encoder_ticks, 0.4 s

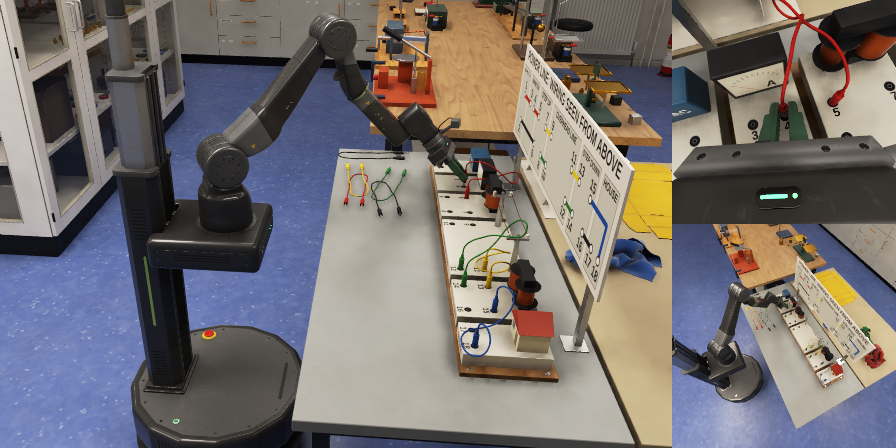R joints -27 52 84 -77 27 105, 727 214 77, 68 -15 -71, -21 -98 0, 10. Torso joints 425. Base. Camera 452 -1514 854, -5 87 -49, 100 7 2
1740,2642,3002,1173,2354,3248,10,425,0,0,2048

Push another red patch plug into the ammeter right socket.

1744,2656,3001,1153,2349,3269,0,425,0,0,2048
